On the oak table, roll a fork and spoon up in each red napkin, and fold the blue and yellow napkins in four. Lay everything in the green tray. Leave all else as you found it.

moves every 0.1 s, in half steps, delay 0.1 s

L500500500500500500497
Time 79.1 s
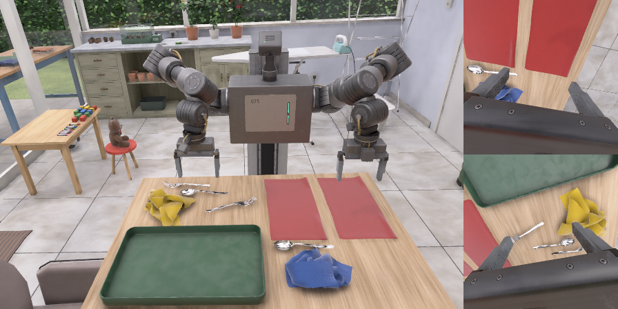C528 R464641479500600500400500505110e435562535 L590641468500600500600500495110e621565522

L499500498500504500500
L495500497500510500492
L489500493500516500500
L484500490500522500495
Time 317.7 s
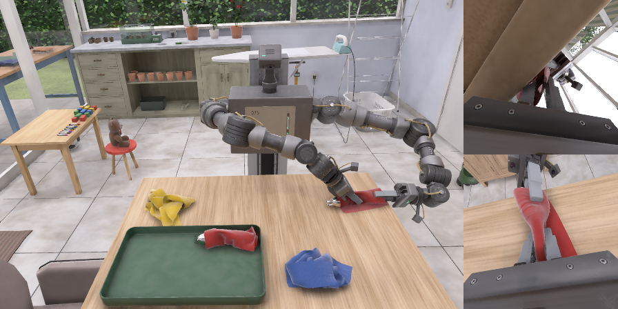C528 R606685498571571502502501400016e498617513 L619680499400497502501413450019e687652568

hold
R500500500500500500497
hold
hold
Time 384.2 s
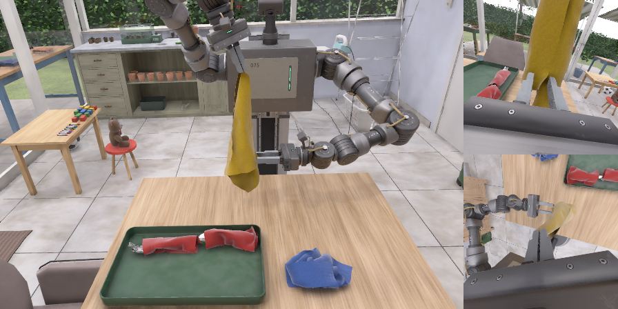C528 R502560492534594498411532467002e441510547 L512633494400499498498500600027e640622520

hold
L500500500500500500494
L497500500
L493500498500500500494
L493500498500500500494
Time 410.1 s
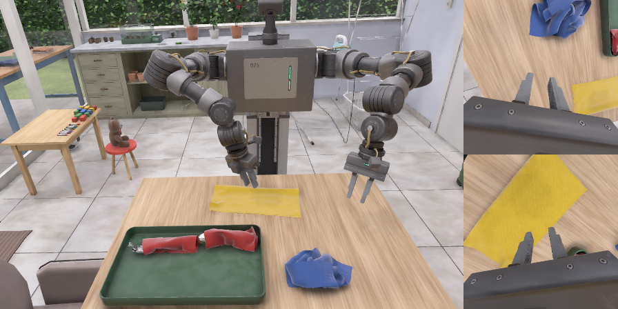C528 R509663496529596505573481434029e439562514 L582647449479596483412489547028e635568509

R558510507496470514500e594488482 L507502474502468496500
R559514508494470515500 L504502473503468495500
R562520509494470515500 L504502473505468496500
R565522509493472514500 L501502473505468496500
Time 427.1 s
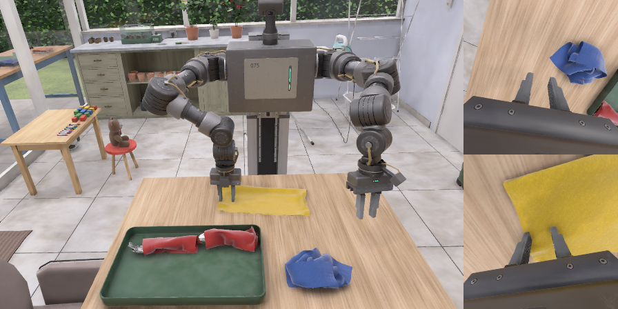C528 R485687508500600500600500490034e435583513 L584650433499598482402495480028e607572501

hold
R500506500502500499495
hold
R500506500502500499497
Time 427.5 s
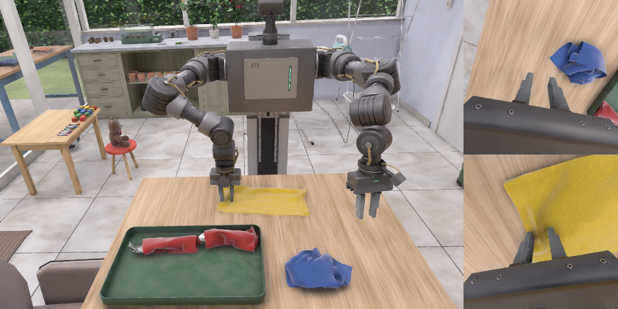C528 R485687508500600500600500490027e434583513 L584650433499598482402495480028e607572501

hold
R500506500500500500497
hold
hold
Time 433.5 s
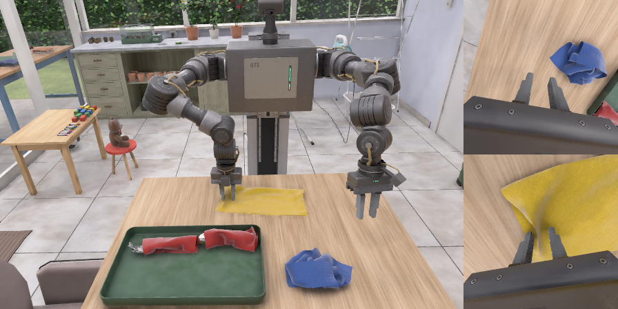C528 R486686508501600500599499490035e435582513 L584650433499598482402495480028e607572501

R502498499
hold
R500498500
hold
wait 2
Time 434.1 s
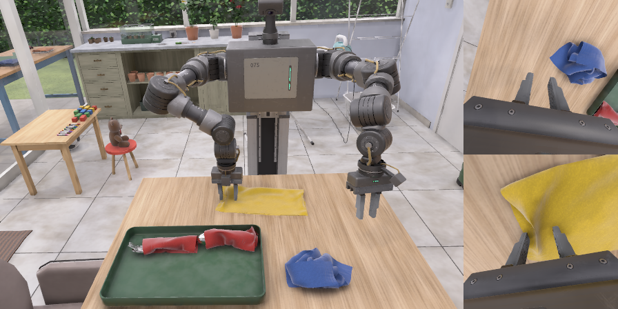C528 R486685508501600500599500490044e435582513 L584650433499598482402495480028e607572501

R494502499500500500495
R489502499500500500494
R487506500
R492508499
R496512501
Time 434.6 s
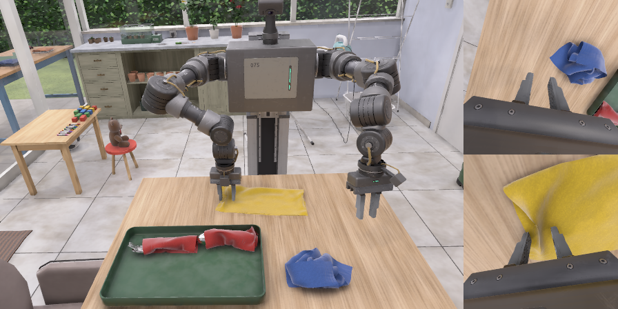C528 R485686508501600500599500490038e434582513 L584650433499598482402495480028e607572501

R500512500
hold
hold
hold
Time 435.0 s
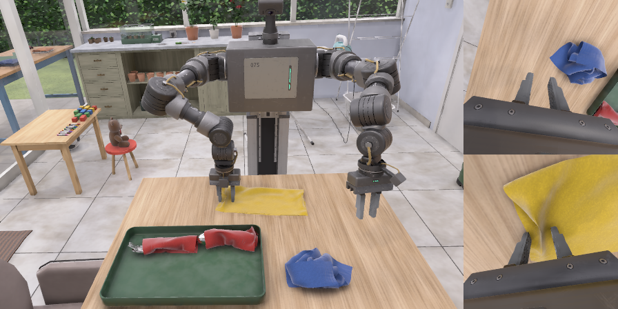C528 R484687508500600500599500490038e434583513 L584650433499598482402495480028e607572501

R501508502500500500495
hold
hold
R498508501
R498508501503500500495
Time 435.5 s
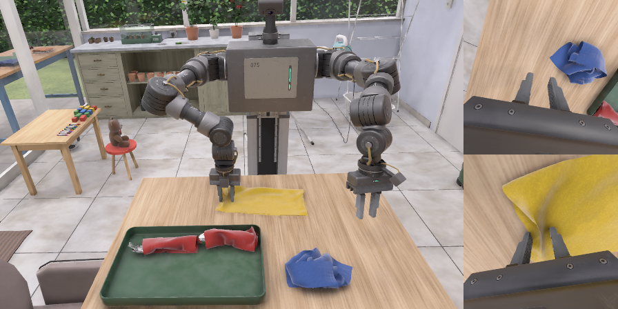C528 R484687508500600500599500490033e434584513 L584650433499598482402495480028e607572501

hold
R498508501500500500495
hold
R498508501500500500497
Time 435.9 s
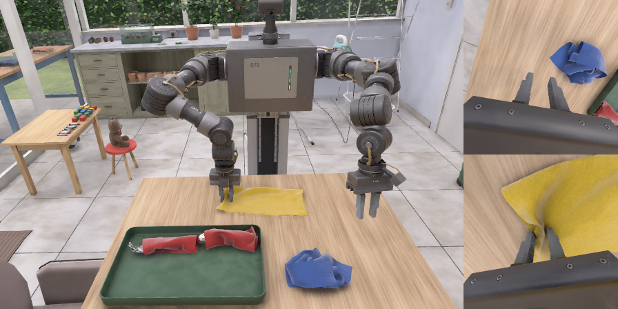C528 R484687508501600500599499490024e434584513 L584650433499598482402495480028e607572501

hold
R498508501501500502497
hold
R498508501501500502495
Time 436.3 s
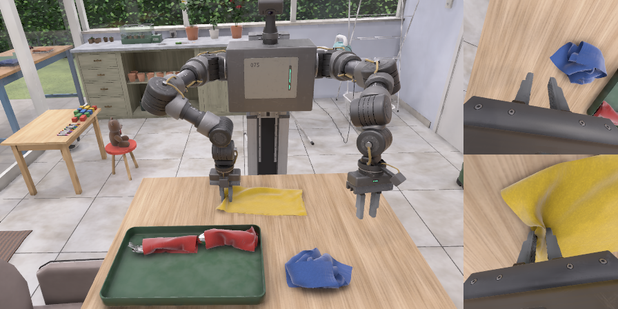C528 R484687508501600500599499490018e434584513 L584650433499598482402495480028e607572501

hold
R497508503500500500497
hold
hold
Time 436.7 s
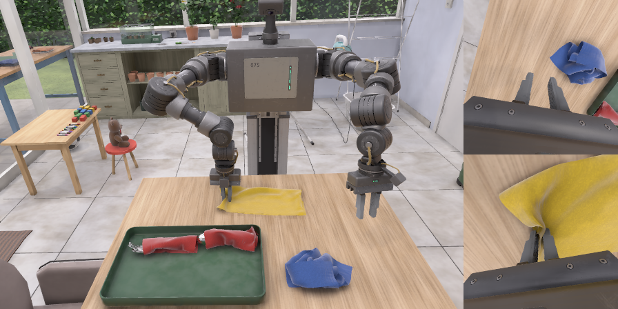C528 R485687508500600500599500490011e434584513 L584650433499598482402495480028e607572501

hold
R497506503501500502496
hold
R498506501501500502497
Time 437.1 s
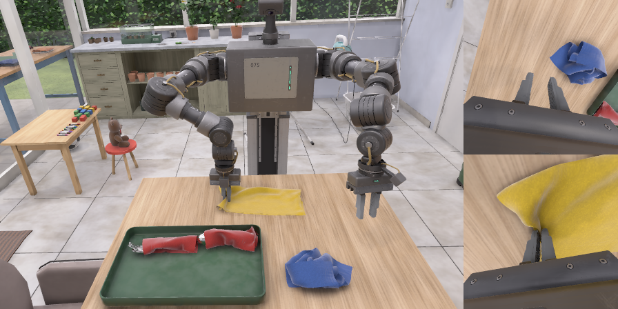C528 R484687508501600500599499490005e434584513 L584650433499598482402495480028e607572501

hold
hold
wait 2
R497506503500500500504
hold
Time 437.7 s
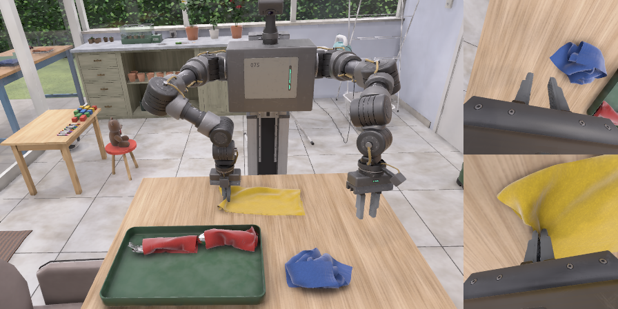C528 R485687508500600500599500490003e434584513 L584650433499598482402495480028e607572501

hold
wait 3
R498498501
R500488500
R504478499
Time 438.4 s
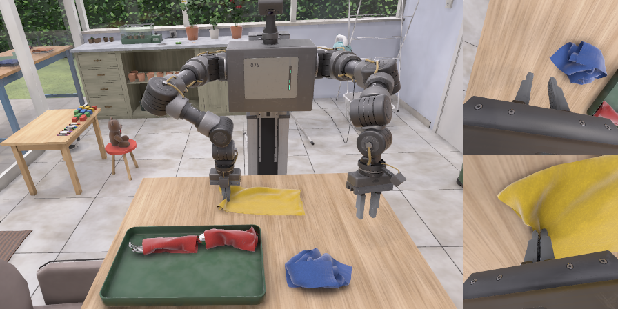C528 R484687508500600500599500490003e434583513 L584650433499598482402495480028e607572501

R510468500
R516464497
R519464498e519466495
R523466496e523468494
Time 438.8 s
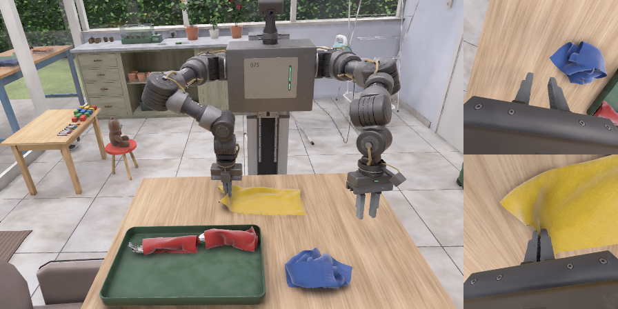C528 R486681508500600500599500490003e435580513 L584650433499598482402495480028e607572501

R526466497
R526470497
R526476497
R522484498
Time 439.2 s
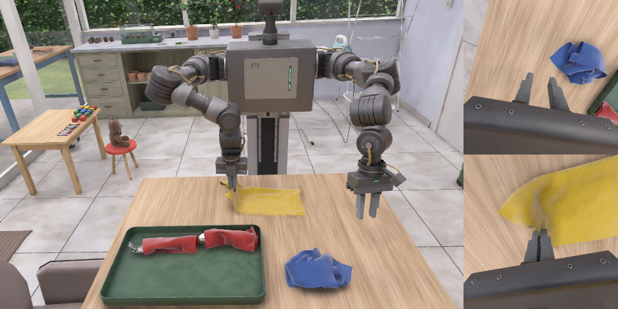C528 R491674507500600500600500490003e439574512 L584650433499598482402495480028e607572501

R516488497
hold
hold
hold
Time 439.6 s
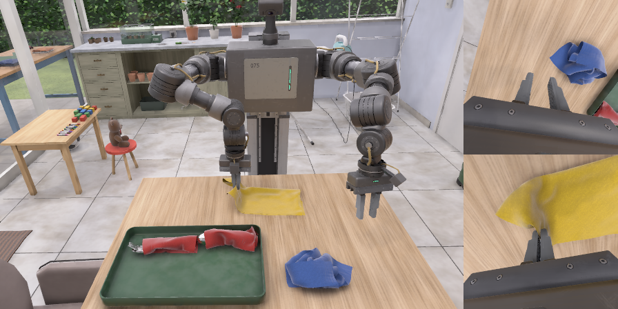C528 R494672507500600500599500490003e442572511 L584650433499598482402495480028e607572501

hold
R500500500
R500494500
R500480500
R497464500
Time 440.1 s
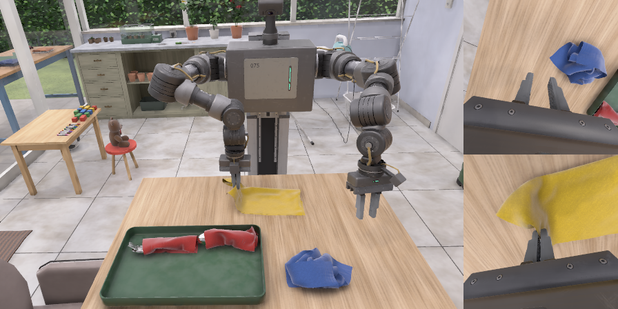C528 R494672507500600500599500490003e442572511 L584650433499598482402495480028e607572501

R494452499
R492442499
R490436498
R486432496
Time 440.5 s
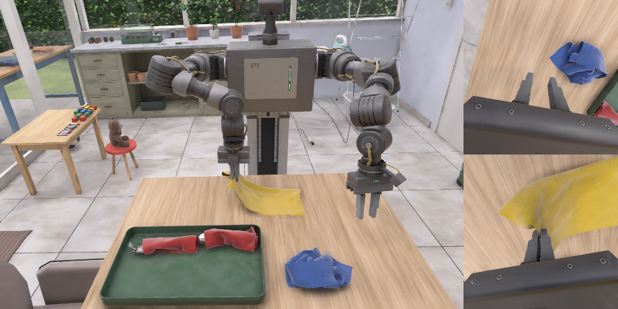C528 R493662506500600500599500490003e440566513 L584650433499598482402495480028e607572501

R486432496
R485432494e482446522
R482434494e482446525
R478434495
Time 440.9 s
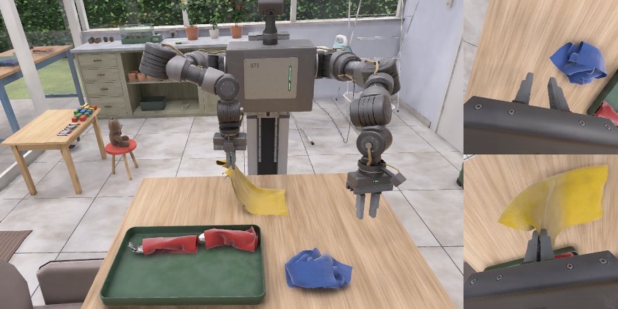C528 R490648505500600500599500490003e436556517 L584650433499598482402495480028e607572501

R474436493
R470436491
R468438490
R468438490e478454533
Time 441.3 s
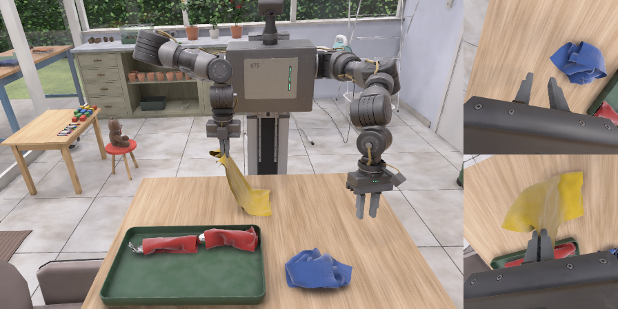C528 R485636504500600500599500490003e431547522 L584650433499598482402495480028e607572501

R467438488e486442540
R467440488e488446539
R467440488e487456537
R466440487501498502500
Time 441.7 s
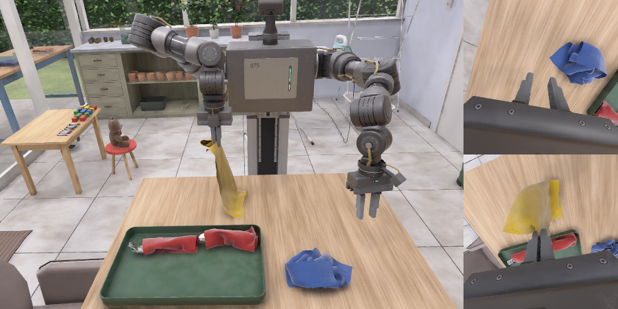C528 R479624502500600500600500490003e427537530 L584650433499598482402495480028e607572501

R466440484e492460535
R465442482500498500500e499454537
R465442482500498500500e499458537
R468444483500496500500e500468528
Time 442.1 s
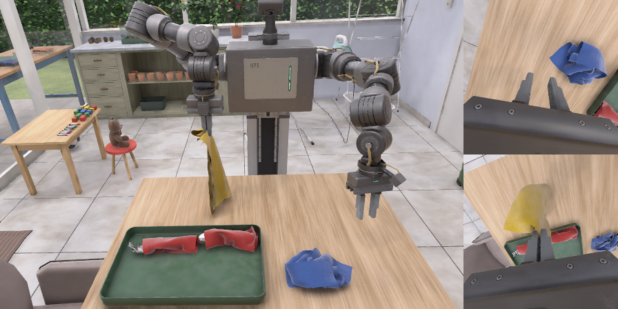C528 R471610498500600500600500492003e425527539 L584650433499598482402495480028e607572501

R469452484
R473462486
R480474488
R488482492
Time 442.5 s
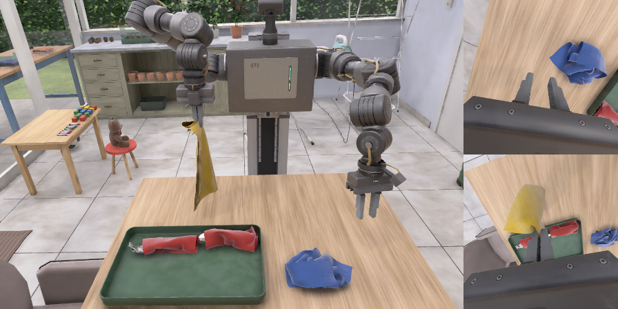C528 R466603495501600500600500493003e425524542 L584650433499598482402495480028e607572501

R495490497
hold
hold
hold
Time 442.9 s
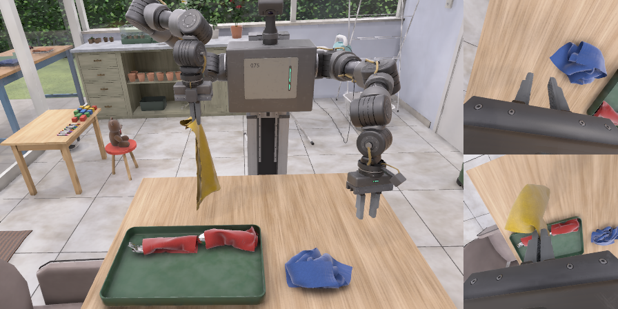C528 R465601494500600500600500493003e425523542 L584650433499598482402495480028e607572501

hold
hold
hold
hold
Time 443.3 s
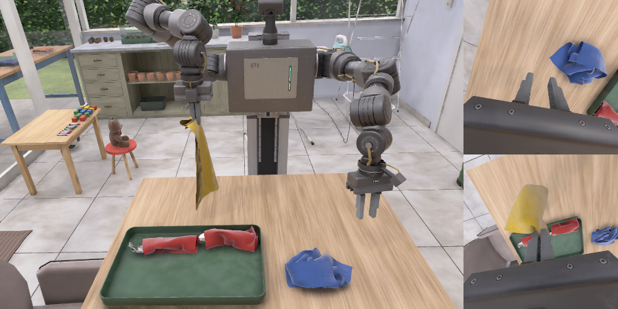C528 R465601494500600500600500493003e425523542 L584650433499598482402495480028e607572501

hold
hold
hold
hold
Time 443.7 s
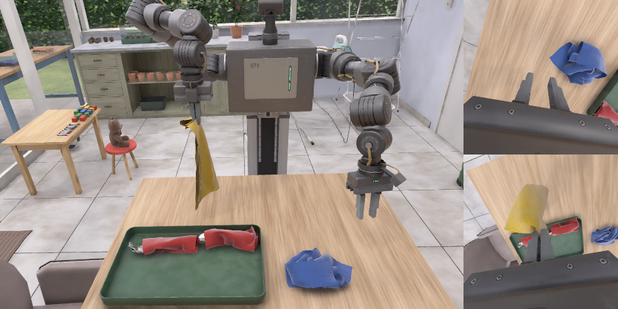C528 R465601494500600500600500493003e425523542 L584650433499598482402495480028e607572501

hold
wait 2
R500498500 L500502500
R500492500e501490502 Le500496500
R500482500e501480502 Le500492500
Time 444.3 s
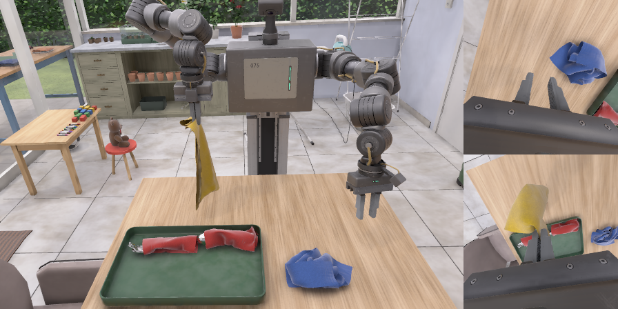C528 R465601494500600500600500493003e425523542 L584650433499598482402495480028e607572501

R500472500e500472500 Le502486499
R500468500e499468498 Le500488497
R500468500e499468498 L500500500e500488497
R500472500e500472500 Le499488498
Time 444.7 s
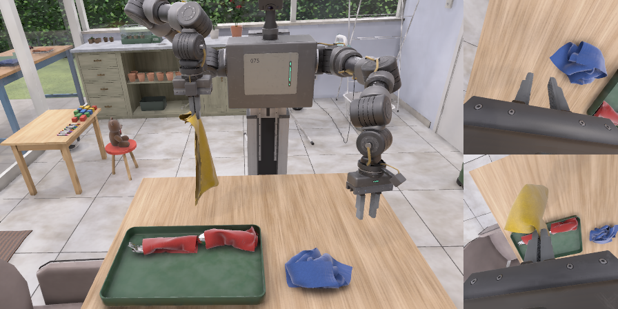C528 R465596494500600500600500493003e425518542 L584650433499598482402495480028e607570501

R498482501e500482500 L500500500
hold
hold
R500500500
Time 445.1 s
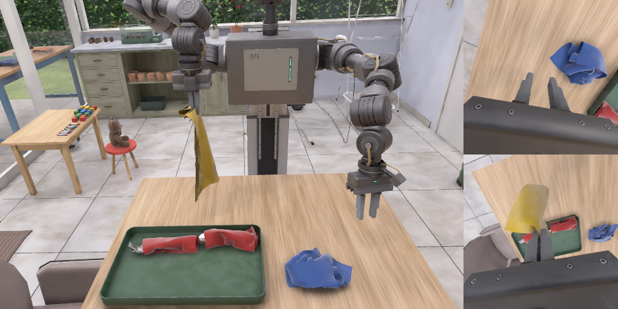C528 R465593495500600500600500493003e425514542 L584650433499598482402495480028e607568501

hold
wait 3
L500500503
L499500506 B502500500
L501500507 B504500500
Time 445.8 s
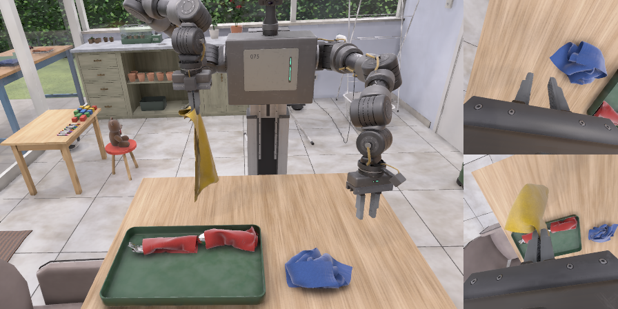C528 R465592494500600500600500493003e425514542 L584650433499598482402495480028e607568501

L502500509 B505500500
L502502512 B506500500
L500500516 B507500500
L500498518 B509500500
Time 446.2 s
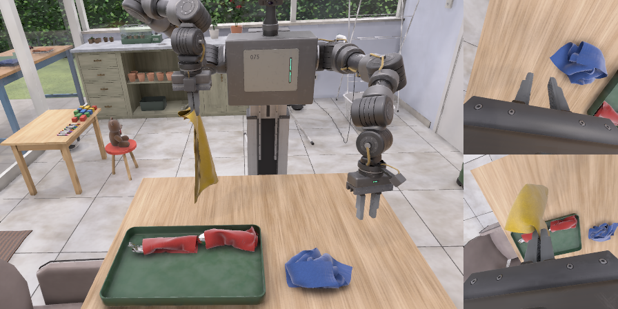C528 R465593492500600500600500493003e425514541 L584650433499598482402495480028e610568499

L501500520 B510500500
L502500522 B511500500
L504500523 B512500500
L502500527 B513500500
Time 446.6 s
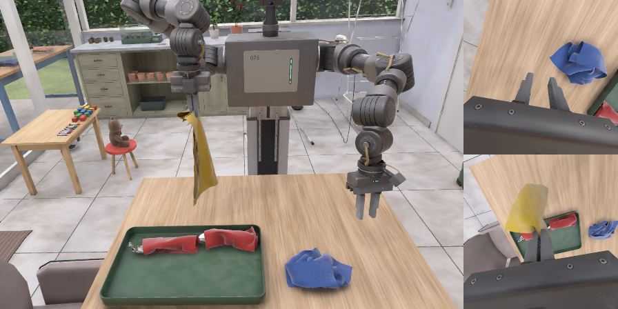C528 R465592488500600500600500493003e425514537 L584650433499598482402495480028e615567496

L501500530 B514500500
L501500530 B515500500
L501500530 B516500500
L501500533 B516500500
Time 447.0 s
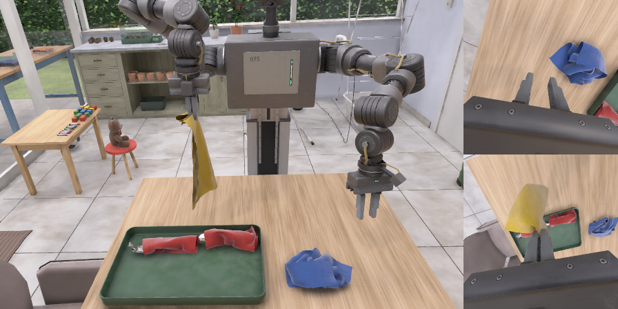C528 R464592482500600500600500493003e424514530 L584650433499598482402495480028e622567491

L502500534 B517500500
L502500534 B517500500
L502500537 B518500500
L502500537 B518500500
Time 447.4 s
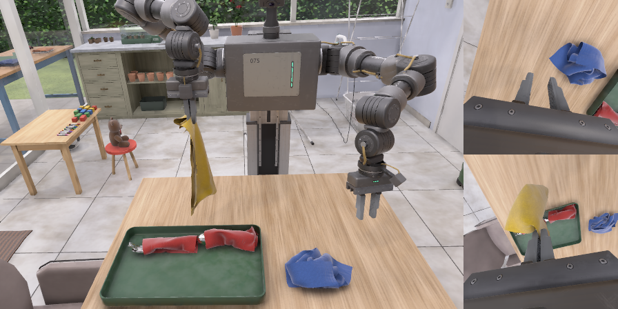C528 R464592475500600500600500493003e424514524 L584650433499598482402495480028e626567487

L502500537 B518500500
L502500534 B518500500
L502500537 B518500500
L502500537 B518500500
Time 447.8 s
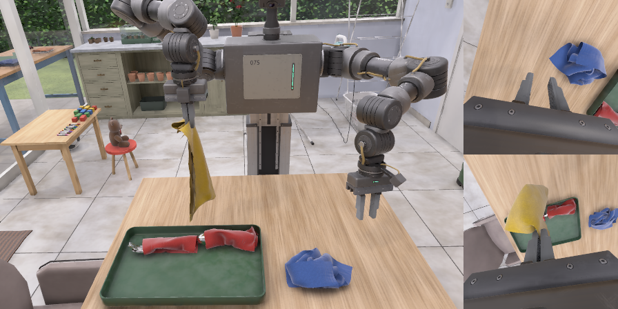C528 R463592468500600500600500493003e424514517 L584650433499598482402495480028e631567481

L502500537 B517500500
L502500537 B517500500
L502500534 B517500500
L501500533 B517500500
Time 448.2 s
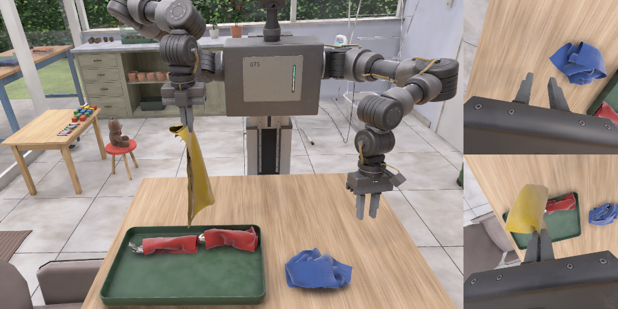C528 R463592461500600500600500493003e423514510 L584650433499598482402495480028e634567476

L501500530 B515500500
L501500530 B515500500
L501498530 B514500500
L502498527 B513500500
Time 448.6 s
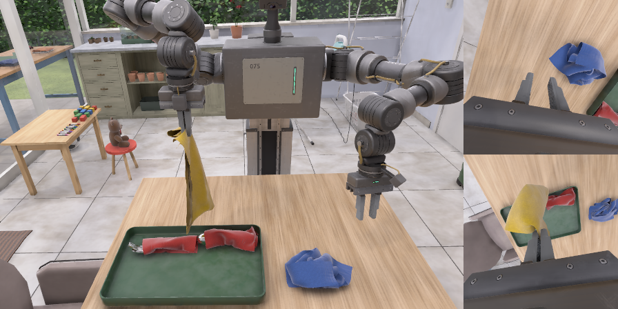C528 R463592455500600500600500493003e423514503 L584650432499598482402495480028e637567471

L502500524 B512500500
L501500523 B511500500
L501500520 B510500500
L500500518 B509500500
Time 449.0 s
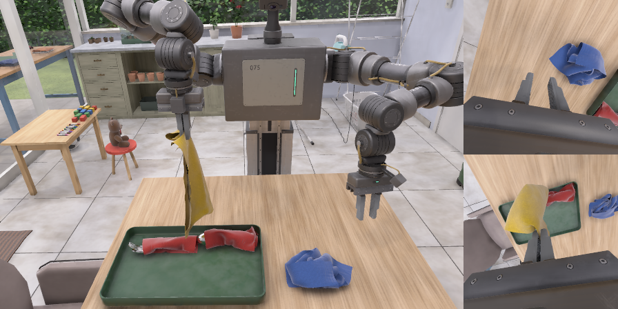C528 R463593450500600500600500493003e423514498 L584650432499598482402495480028e639567467

L500500516 B507500500
L500500513 B506500500
L502498512 B504500500
B503500500
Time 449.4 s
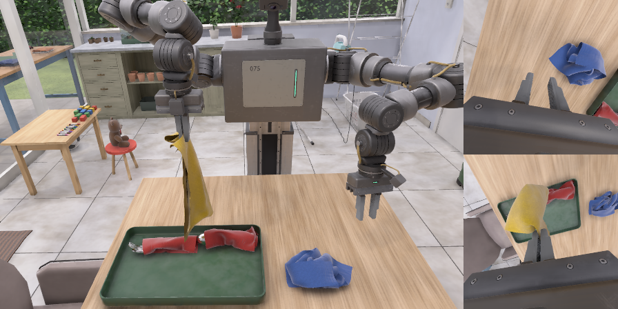C528 R462592447500600500600500493003e423514495 L584650432499598482402495480028e639567464

L501500504
hold
hold
hold
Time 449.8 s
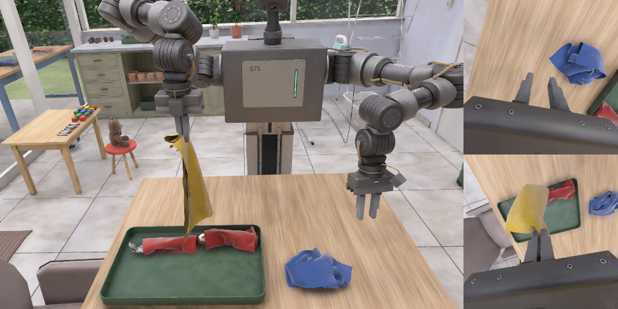C528 R462592446500600500600500493003e423514494 L584650433499598482402495480028e640567464

R488500492
R475500482
R461502472
R452502467
R444502463
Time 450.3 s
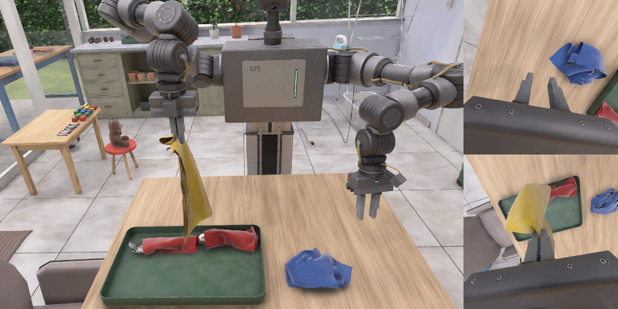C528 R458592443500600500600500493003e422515494 L584650433499598482402495480028e640567464

R440502462
R438504463
R438504463
R438506466
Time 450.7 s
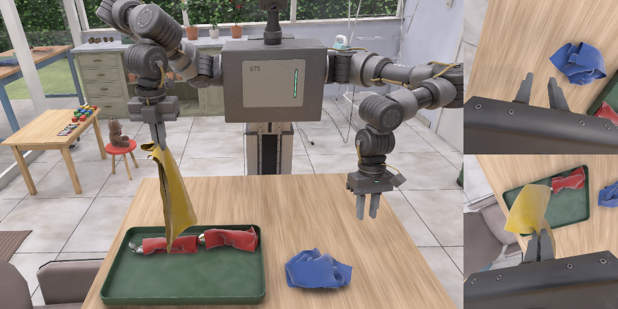C528 R447593436501600501600499493003e421517493 L584650433499598482402495480028e640567464

R438506469
R436506470
R436506470
R436508473497500503500
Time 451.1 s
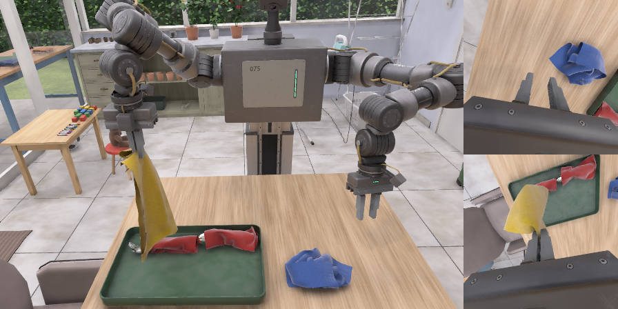C528 R435594429501600500600499493003e421519490 L584650433499598482402495480028e640567464

R437508474495500504500
R436510475493498504500
R434512477491498505500
R432516478491498505500
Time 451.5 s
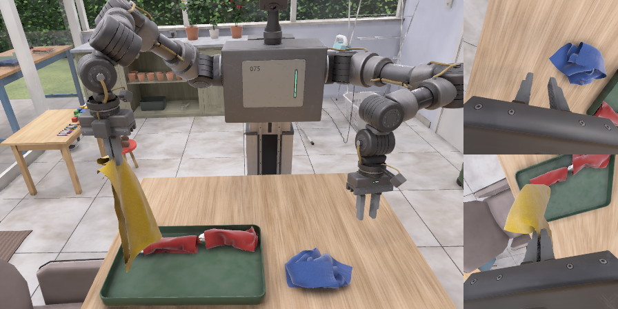C528 R422596424499600498600501493003e421522488 L584650433499598482402495480028e640567464

R432516478491498505500
R434518480493498504500
R434518480491498505500
R433520482491498505500e475534495
